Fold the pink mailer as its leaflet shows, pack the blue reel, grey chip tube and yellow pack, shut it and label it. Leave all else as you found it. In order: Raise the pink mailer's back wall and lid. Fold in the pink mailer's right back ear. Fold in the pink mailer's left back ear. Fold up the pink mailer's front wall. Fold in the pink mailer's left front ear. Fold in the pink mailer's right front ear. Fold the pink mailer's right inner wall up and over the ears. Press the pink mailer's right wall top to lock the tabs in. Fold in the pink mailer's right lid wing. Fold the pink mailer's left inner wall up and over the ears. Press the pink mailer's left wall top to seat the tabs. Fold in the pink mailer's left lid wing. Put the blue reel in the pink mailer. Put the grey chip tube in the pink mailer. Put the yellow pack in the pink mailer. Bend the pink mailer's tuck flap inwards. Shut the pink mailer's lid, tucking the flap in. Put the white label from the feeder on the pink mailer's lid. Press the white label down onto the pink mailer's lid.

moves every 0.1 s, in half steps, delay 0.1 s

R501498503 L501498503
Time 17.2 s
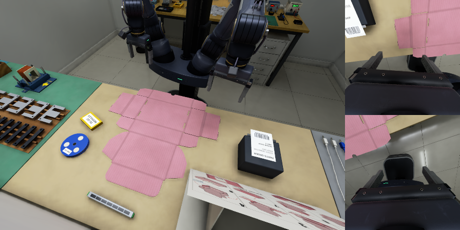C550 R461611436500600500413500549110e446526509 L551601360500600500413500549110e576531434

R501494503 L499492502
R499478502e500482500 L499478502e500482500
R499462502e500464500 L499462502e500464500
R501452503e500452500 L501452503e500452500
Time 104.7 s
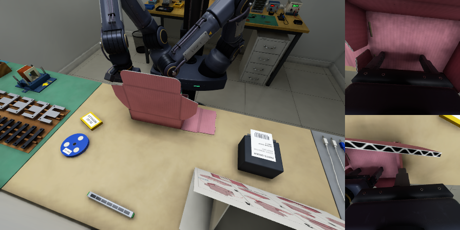C550 R458619378511599498403511523000e439524446 L498640376500600500403500523098e553533403

R444480476493500460500
R446482465492498461500e451534492
R447482453492498461500
R445482445492500461500
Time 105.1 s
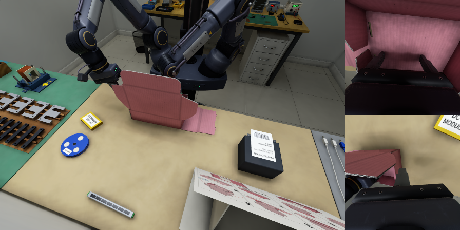C550 R447615372538592494410539521000e432528448 L498640376500600500403500523098e553533403

R458484432491500466500
R477488425492500471500
R508492433495500478500
R534492451496500481500
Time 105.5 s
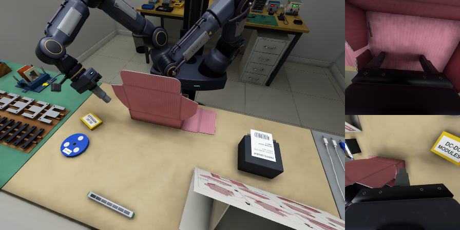C550 R439612359559580489422560518000e422539439 L498640376500600500403500523098e553533403

R548494488495502485500
R547496526492504487500
R533494552491506492500
R523492560490508493500
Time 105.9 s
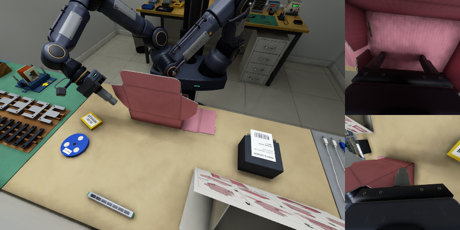C550 R448611358566573485429568517000e420541438 L498640376500600500403500523098e553533403

R521490559488510497500
R527490554488512500500
R538488544486514503500
R549488534485516505500
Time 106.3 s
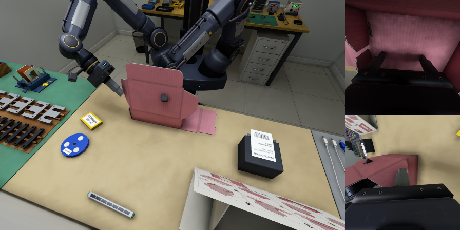C550 R452609369566571473431570517000e424533452 L498640376500600500403500523098e553533403

R556486517484516506500
R558486499486516507500
R556488479486514507500
R551490462486514510500
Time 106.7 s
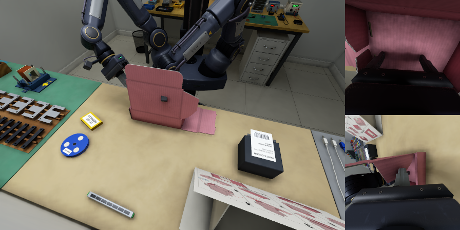C550 R463607372558570458429568517000e433524461 L498640376500600500403500523098e553533403

R541492448486512510500
R528496439486512510500
R515502440487510508500
R508506448491508506500
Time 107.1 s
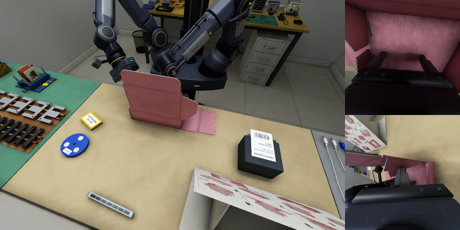C550 R469606362548570447426565518000e435523459 L498640376500600500403500523098e553533403

R503504466495504504500
hold
hold
hold
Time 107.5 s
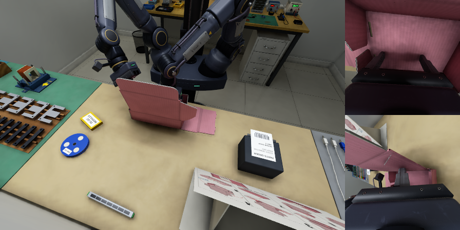C550 R470606356545569443425563518000e434525455 L498640376500600500403500523098e553533403

R500502519505498503500
R500502540509494504500
R500502567517490506500
R497506582523486508500 L501526503
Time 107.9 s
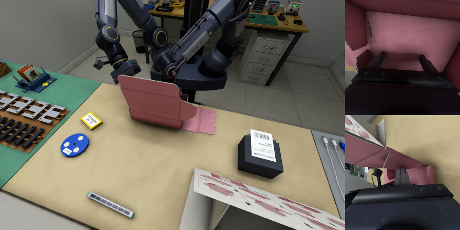C550 R470606361545572447423561518000e435523457 L498640376500600500403500523098e553533403

R498514580527484513500 L501510503
R497518567530484517500 L503488502500498500460
R501520553530486520500 L508450503500492500460
R504516541526488519540 L514410504500482500460
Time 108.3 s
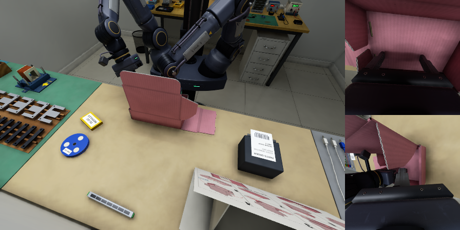C550 R469609376542584467416550521000e441520463 L498638376500600500403500522098e553533403

R508512529519492515540 L523394505500470500500
R508510517513496513540 L537404502500464500500
R510508507508498513540 L557430494500460500460
R512508503507498512540 L576452485500458500460
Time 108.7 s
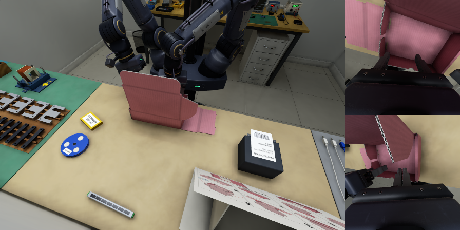C550 R470612381534592480410538522010e441520461 L503619376500600500400500501065e561524411

R512506503506498509540 L594472477500458500464
R512506503506500509540 L598482473500460500500
R512506503505500510540 L604488472501458498500
R513506502505500510538 L601490473501460498500
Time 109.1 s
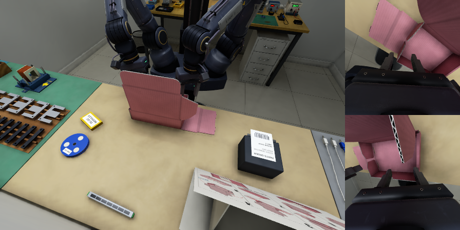C550 R472613381528595484408531523067e441520458 L522613371500600500404500472042e573519417

R513506502503498509500 L600490472500460500500
R513504502503498509500 L591492474500460500500
R512504503506500509500 L573496476500460500500
R512506503506500509500 L555502478498460499500
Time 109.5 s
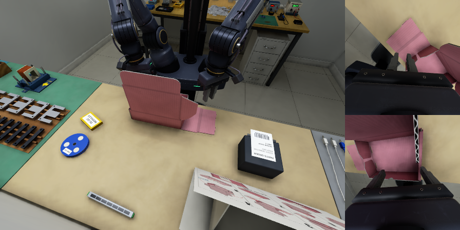C550 R475614381521597488406524523098e441520455 L541611365500600500416500446022e582518421

R511506502505500510500 L543508478498460499500
R511506502503500509500 L538510482500458500500
R512504503503500509500 L534512481500458500500
R512506503505498508500e496508476 L531514482500460500500
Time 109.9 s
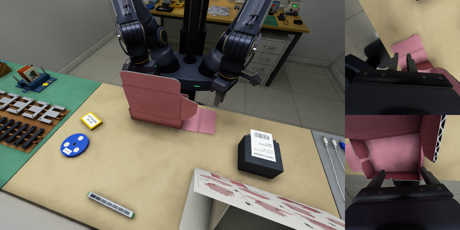C550 R477616381515598491404517524098e442521451 L550613361500600500435500424022e584518421

R511506502506498509500 L529524481500460500500
R511506502506500509500 L528536483500462500500
R512506500503500509500 L520560487498472499500
R511508502503500507500 L513578494498484499500
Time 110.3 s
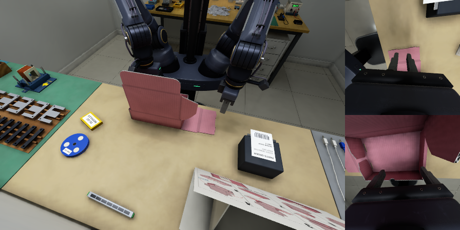C550 R479617381509600495403510524098e442522446 L555619356500600500458500409022e583519418

R508510503503500507500 L506574499
R508512503505500508500 L502556501500498500500
R512526500505498508500 L501528503
R513542499505498508500 L501508503
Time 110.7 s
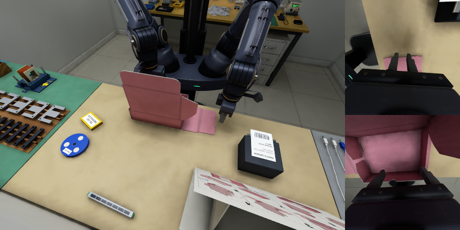C550 R481619381503600498403504524098e443523442 L556633356500600500462500407022e580523411

R508566498503500507500
R504584498
R501580498
R502564501
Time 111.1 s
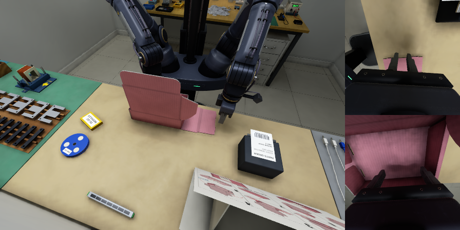C550 R482634380500600500403500524098e444527431 L556633356500600500462500407022e579523410

R501546503
R501536503
R499528502
hold
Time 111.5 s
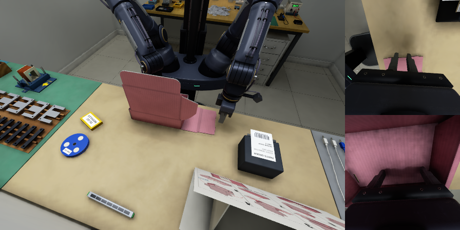C550 R483640380500600499403500523098e444530426 L556633356500600500462500407022e579523410

hold
R499528502
hold
hold
L498498499
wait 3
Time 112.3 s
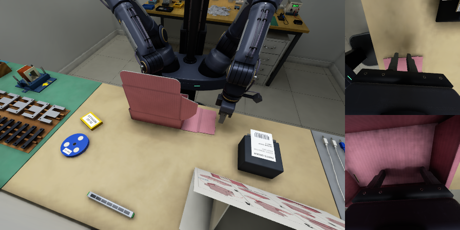C550 R483640380500600500403500523098e444530426 L556633356500600500462500407022e579523410

L499514497
L499528497
L498538499
L498534499
L494522501
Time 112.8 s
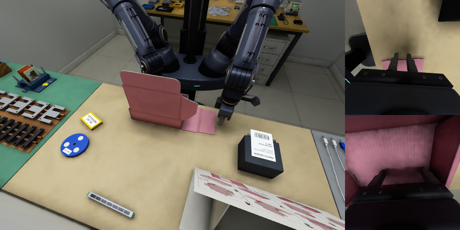C550 R483640380500600500403500523098e444530426 L556638356500600500462500407022e578525407

L489508502
L486500503
L489500502
L493498500493500503500
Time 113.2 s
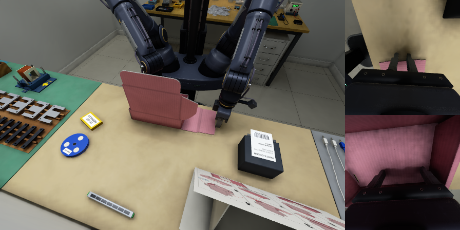C550 R483640380500600500403500523098e444530426 L555640356500600500462500407022e576526406

L494498501487500506500
L494496501480500509500
L492496502483500508500
L491498503490492505500
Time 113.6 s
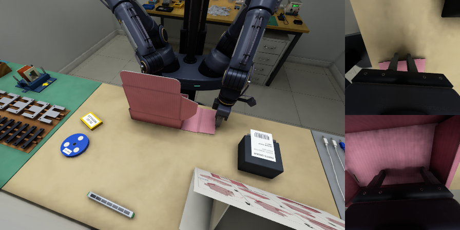C550 R483640380500600500403500523098e444530426 L554640356497600492463492408023e577524409

L490500505496484502500
L488500504499480502500e492498505
L487500506501478503500
L490500505501474503500
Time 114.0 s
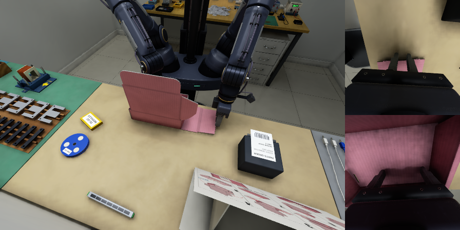C550 R483640380500600500403500523098e444530426 L554640356497599486472486405022e576523411

L492500505501472506500
L490500505502482518500
L488498504504496531500
L486498503505504539500
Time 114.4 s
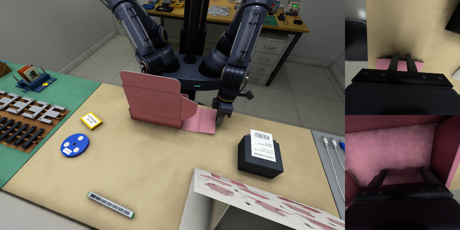C550 R483640380500600500403500523098e444530426 L554640357496599486488486402022e576522412

L486498503506506542500
L484498502507506540500
L483498503510508540500
L483498503514510538500
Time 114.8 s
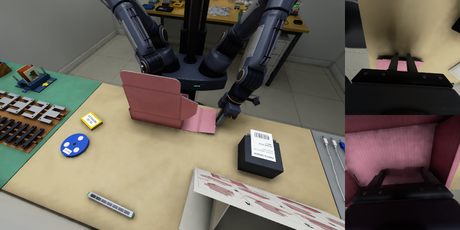C550 R483640380500600500403500523098e444530426 L554639357470595491489487401022e593525409

L482498502514512538500
L479498503518514535500
L481500504518514531500
L479498503516512527500
